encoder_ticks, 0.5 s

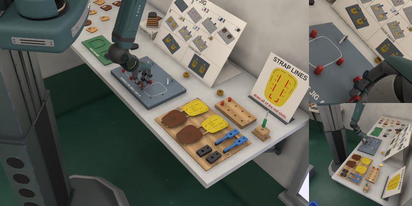R joints -46 87 116 -60 0, 293 264 871, 0 0 -100, 69 72 0, 3, tips 15 37 124, 24 55 125, 6 55 125. Torso joints 954. Base. Camera 444 -887 1823, -6 74 -67, 100 10 2
1522,3033,3371,1364,2046,3,15,37,124,24,55,125,6,55,125,954,0,0,2048

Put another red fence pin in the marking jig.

1523,3061,3337,1373,2050,0,16,46,121,23,49,123,6,51,123,954,0,0,2048
